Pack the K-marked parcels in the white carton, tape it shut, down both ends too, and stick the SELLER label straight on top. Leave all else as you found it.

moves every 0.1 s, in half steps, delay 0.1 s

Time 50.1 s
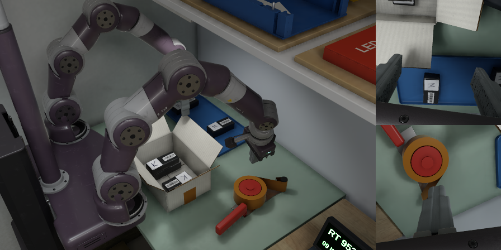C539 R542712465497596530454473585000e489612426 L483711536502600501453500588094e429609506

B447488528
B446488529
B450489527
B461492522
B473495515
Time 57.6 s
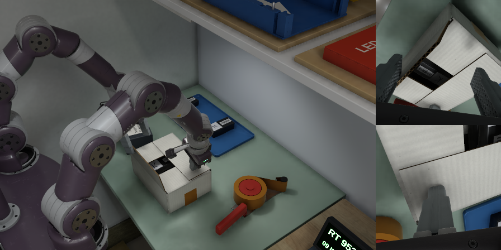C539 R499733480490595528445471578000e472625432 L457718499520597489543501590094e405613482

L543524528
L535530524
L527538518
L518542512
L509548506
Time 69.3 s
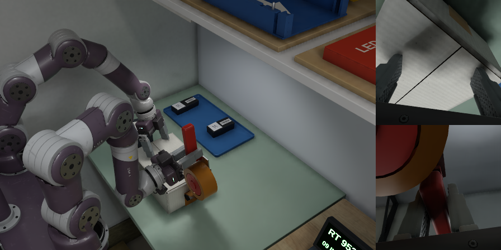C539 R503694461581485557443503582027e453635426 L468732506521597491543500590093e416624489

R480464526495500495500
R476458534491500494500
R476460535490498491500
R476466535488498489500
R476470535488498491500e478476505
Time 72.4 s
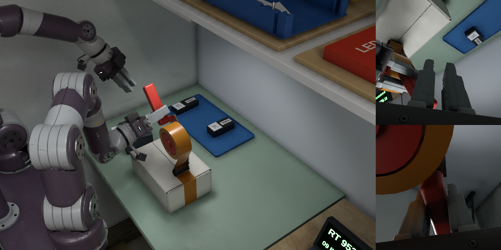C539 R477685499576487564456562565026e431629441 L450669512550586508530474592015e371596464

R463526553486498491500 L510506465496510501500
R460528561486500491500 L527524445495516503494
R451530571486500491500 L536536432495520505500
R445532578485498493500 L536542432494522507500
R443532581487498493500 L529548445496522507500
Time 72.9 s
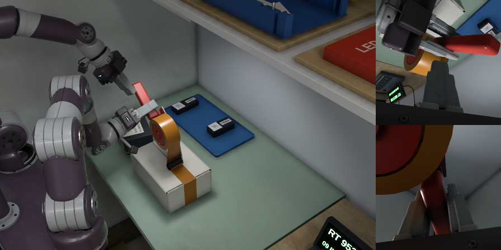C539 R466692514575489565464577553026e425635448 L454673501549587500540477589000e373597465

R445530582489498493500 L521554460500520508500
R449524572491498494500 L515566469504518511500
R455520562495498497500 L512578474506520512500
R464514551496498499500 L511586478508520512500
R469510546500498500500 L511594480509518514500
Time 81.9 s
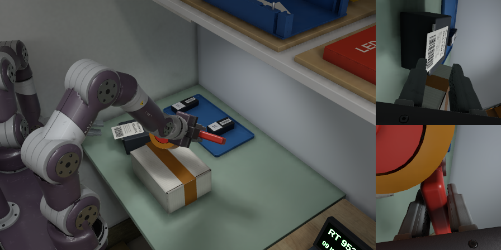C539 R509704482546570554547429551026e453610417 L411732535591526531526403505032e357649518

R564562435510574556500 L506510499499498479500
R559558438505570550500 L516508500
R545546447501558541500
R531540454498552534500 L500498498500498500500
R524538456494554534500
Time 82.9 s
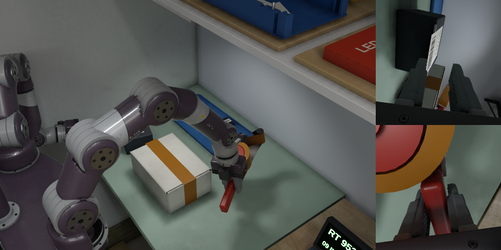C539 R530734453512599499588489454026e480626425 L413734535593518533516402506032e357656520

R505562462484548533500
R501558480492528519500 L498498498
R500554492499510506500
R498550500
R498544502
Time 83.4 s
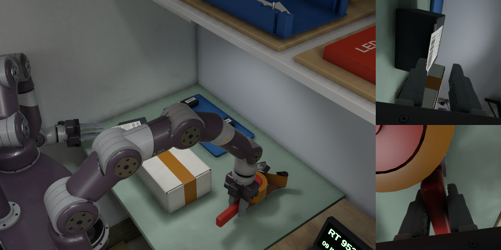C539 R531751446488598487571500430026e493646428 L413734535593518533516402506032e357656520

R498528502
R500518500502500498526
hold
hold
hold
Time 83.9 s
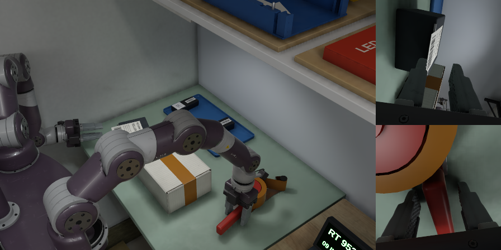C539 R531757447489599488571499430052e495652429 L413734535593517533516402506032e357656520

Re489512493
hold
hold
hold
hold
Re493506496
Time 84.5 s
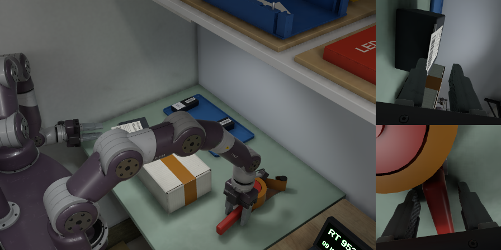C539 R531757447489599488572500430052e494653428 L413734535593517533516402506032e357656520

hold
hold
L486494489498496498500
L473490484497494497500
L455486500500500500500
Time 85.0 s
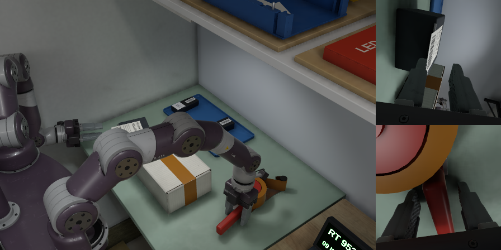C539 R531757447489599488572500430052e494653428 L411734534592517534515401507032e354655519

L445486516504506501500
L469496520502506500500
L503506515
L513506507
hold
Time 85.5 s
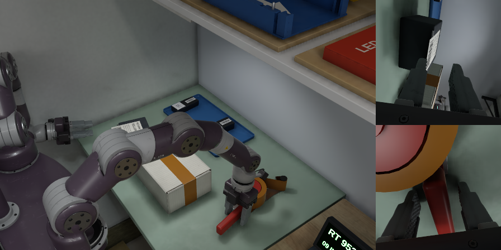C539 R531757447489599488572500430052e494653428 L404733537593517532516401506032e350655519

L498498498502500500500
hold
R498496500 L500498498
R502484500 L508504500
R503466503 L518510504
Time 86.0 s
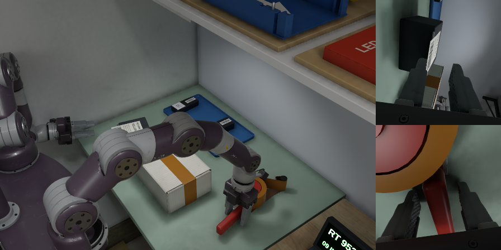C539 R531757447489599488572500430052e494652428 L405733537593517532516401505032e350655519

R505436505 L525514508
R505414507502494500488 L531514509
R492410506504468499500 L535512510
R478418507506438499491 L537510508
R467440509506420499500 L527504506
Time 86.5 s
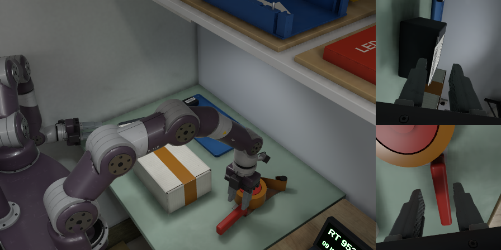C539 R532740449491599489578500438040e490641427 L412737540593517532516401505032e357658522

R462460514508410500492 L518500504500500500468
R460472515508408500500 L508498502
R453474518506408501488
R441470524503408503500
R428464529503408503487
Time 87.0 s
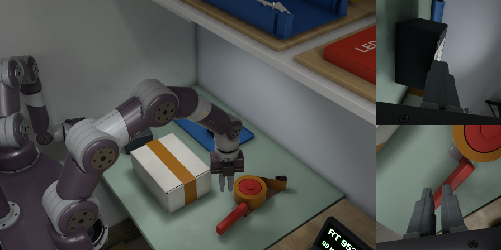C539 R522729453500600493599502515012e479627426 L417738542593517531516401505000e362659523

R414458536503408503500
R407456540502408500500
R415462538502408498500
R425470532502408498500
R438476527502408498500
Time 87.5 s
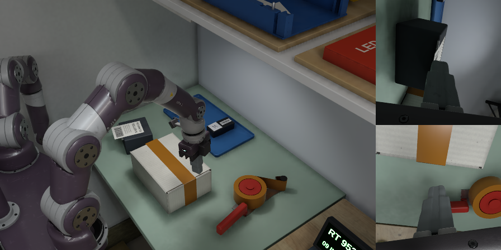C539 R498718464506600498544500590000e459614425 L417738542593517532516401506000e362659523

R452480522502410498500
R461484520501410496500
R466486515499412496500
R473486510499424496500
R480490506501440496500
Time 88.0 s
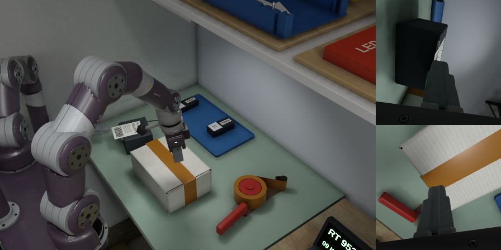C539 R487713470508600504468499595000e453610424 L417738542593517532516401506000e362659523

R489494502500466498500
R498498500500490500500
R500498498
hold
hold
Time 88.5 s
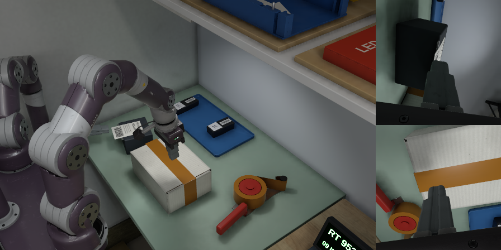C539 R484712471509599506443500582000e451609423 L417738542593517532516401506000e362659523

hold
R501498494 L501498496
L501498494
R499500494
hold
hold
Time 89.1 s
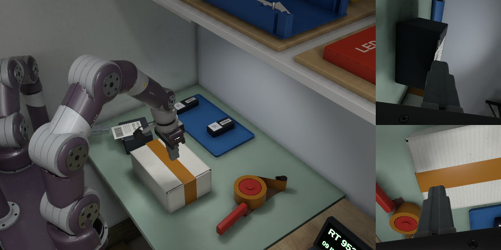C539 R484712470509599506443500582000e451609423 L417738541593517532516401506000e362659523

hold
R500498498 L498498498500500500526
hold
hold
hold
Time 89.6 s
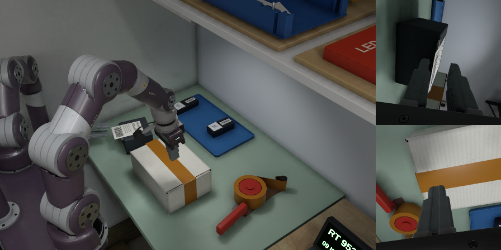C539 R484712470509599506443500582000e451609423 L417738541593517532516401506026e362659523

L503498497
L510498494
L514500493
L518502492
L523502491500498500500
L523502491
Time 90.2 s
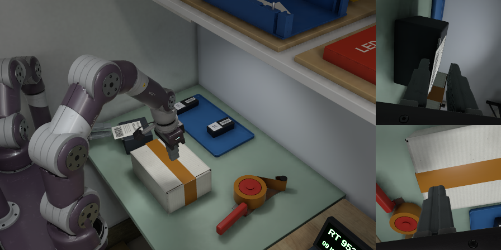C539 R484712470509599506443500582000e451609423 L420738540593517532516401506026e366660523

L521502490
L516502491
L510500494
hold
L500498498
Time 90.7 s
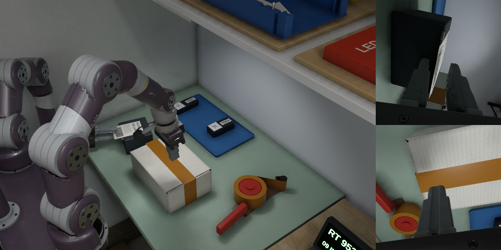C539 R484712470509599506443500582000e451609423 L425739539593517532516401506026e370661523

L500498498500498500474
hold
hold
L498498498
hold
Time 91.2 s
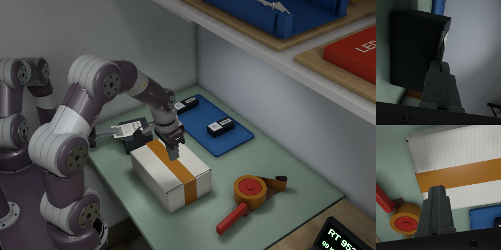C539 R484712470509599506443500582000e451609423 L425739539593517533516401506000e371661522

hold
L495490497
L487478493
L474462488
L464450486
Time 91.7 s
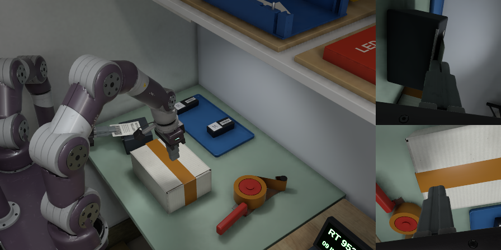C539 R484712470509599506443500582000e451609423 L422735538593517533516401506000e368656521

L458446484
L464448479500506498500
R500498498 L493446466499524494500
L531446452499544487500
Re503492505 L568460444499558485500e516490504
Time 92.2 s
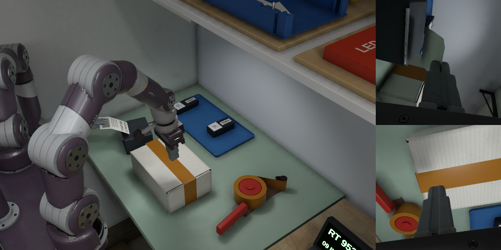C539 R484712470509599506443500582000e451609423 L419721531598513518513401505000e362645518

Re503494505 L594474439499566485500e577508522
L602482437498566489500
L603484435499564496500
L599482434500562500500
L595484435503560503500
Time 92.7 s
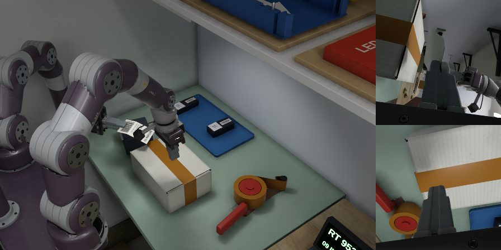C539 R484712471509599506443500582000e451608423 L445716515591507460508400500000e386646520

L594484437505556503500
L593484441507554504500
L583490449509548506500
L571496457511540505500
L550504468508528502500
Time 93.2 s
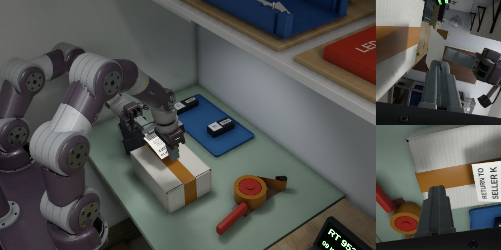C539 R484712470509599506443500582000e451608423 L467713502565514425510401490000e405647516

L531510480506518501500
hold
L503500497
L500498498
hold
